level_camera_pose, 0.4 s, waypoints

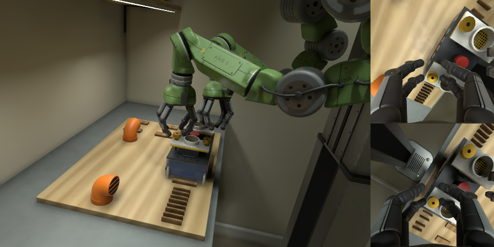R 132 319 773, 4 98 -20, -92 -4 -39, 26, tips 18 -21 147, 18 21 147, -18 21 147, -18 -21 147. L 1 314 700, -3 100 9, 95 0 30, 33, tips 18 25 147, 18 -24 147, -18 -25 147, -18 24 147. Base. Camera 473, 4 39 92, 100 -10 0
R533580443504598480408496461026t500500500i500500500m500500500r500500500 L500579425497600509595500530033t500500500i500500500m500500500r500500500 B500500500

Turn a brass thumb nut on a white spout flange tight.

R534580443507598481415495447027m500506500 L500579425497600509595500531033r500504501
